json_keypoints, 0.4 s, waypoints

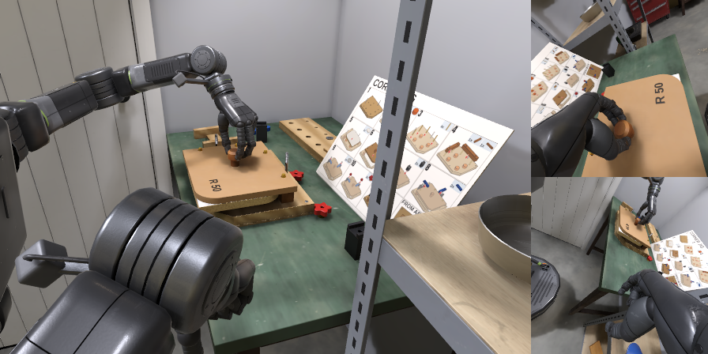R 362 -247 144, 0 0 -100, 34 94 0, 35, tips 15 12 124, 15 81 125, 6 43 75, -10 40 67, -21 39 59. L 515 276 118, -4 -3 -100, -51 86 -1, 25, tips 15 -26 124, 24 -66 125, 5 -66 125, -10 -43 56, -21 -38 54. Base. Camera 342 -542 492, 26 84 -47, 96 -29 1
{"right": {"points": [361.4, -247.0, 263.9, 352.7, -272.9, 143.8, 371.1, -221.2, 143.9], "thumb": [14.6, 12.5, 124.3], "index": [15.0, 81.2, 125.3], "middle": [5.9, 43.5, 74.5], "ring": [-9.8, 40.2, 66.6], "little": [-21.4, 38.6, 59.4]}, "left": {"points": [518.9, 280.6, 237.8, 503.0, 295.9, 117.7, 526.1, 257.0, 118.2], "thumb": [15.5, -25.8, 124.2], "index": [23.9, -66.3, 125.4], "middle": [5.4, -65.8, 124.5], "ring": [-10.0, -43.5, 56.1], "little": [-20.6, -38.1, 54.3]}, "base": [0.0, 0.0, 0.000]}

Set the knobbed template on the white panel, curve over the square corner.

{"right": {"points": [361.3, -246.9, 264.0, 352.6, -272.6, 144.0, 371.0, -221.1, 144.1], "thumb": [14.8, 12.4, 124.3], "middle": [5.9, 43.5, 74.6], "ring": [-9.8, 40.6, 66.4], "little": [-20.8, 37.9, 59.5]}, "left": {"points": [518.8, 280.2, 239.0, 502.3, 296.6, 118.9, 526.6, 255.5, 119.4], "thumb": [15.6, -24.8, 124.3], "index": [24.1, -68.3, 125.6], "middle": [5.4, -67.2, 124.8], "ring": [-10.2, -43.6, 55.6], "little": [-19.4, -38.2, 53.8]}, "base": [0.0, -0.1, 0.000]}
